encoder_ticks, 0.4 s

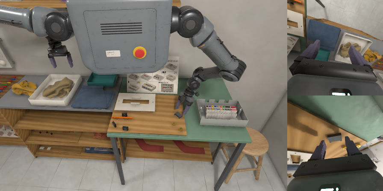R joints -6 50 -32 86 -67 -19 -37, 199 -324 54, -25 33 -91, -80 -60 0, 62. L joints -12 102 -5 128 -69 -1 129, 310 435 378, 0 0 -100, 0 100 0, 94. Torso joints 742. Base. Camera -668 -64 926, 77 0 -64, -2 -100 -3
1985,2615,1689,3024,1290,1834,1631,62,1911,3211,1992,3503,1261,2039,3510,94,742,0,0,2048

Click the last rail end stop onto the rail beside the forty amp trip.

1993,2578,1663,2968,1328,1824,1589,62,1909,3211,1994,3503,1261,2039,3511,94,742,0,0,2048
